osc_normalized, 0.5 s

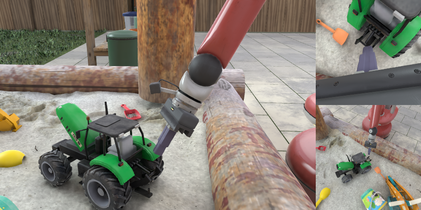R 652 205 154, 47 17 -86, 35 -94 0, 0. Camera 610 831 514, 7 -93 -36, -100 -7 0

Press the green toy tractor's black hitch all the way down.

[0.015, -0.002, -0.167, 0.000, 0.000, 0.000, 1.00]
